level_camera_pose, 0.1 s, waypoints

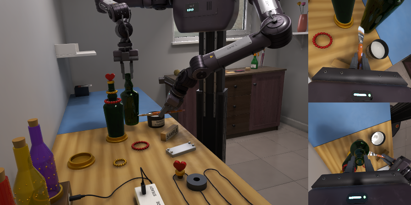R -133 162 1058, 0 100 0, 100 0 5, 26. L 16 330 982, -54 79 29, 20 -21 96, 10. Base. Camera 429, -2 27 96, 100 6 0
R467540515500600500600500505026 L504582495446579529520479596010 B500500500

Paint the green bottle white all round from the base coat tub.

R467540515500600500600500506000 L498586493448580529520479596000
